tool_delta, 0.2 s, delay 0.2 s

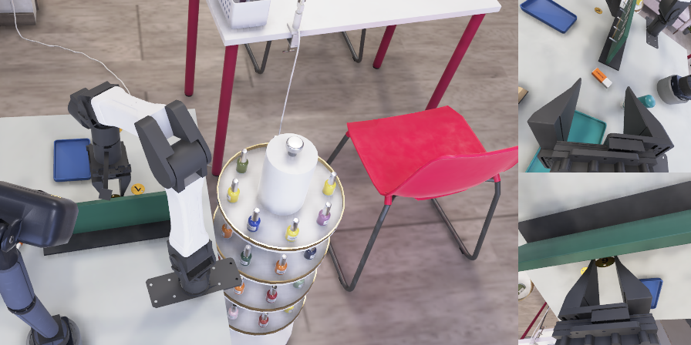R -169 1182 784, 3 99 -11, -97 0 -26, 31. L -431 1145 688, 79 56 24, 40 -18 -90, 75. Camera 2046, 10 80 60, 99 -13 0

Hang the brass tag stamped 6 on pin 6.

R495482492499498500497 L500500500
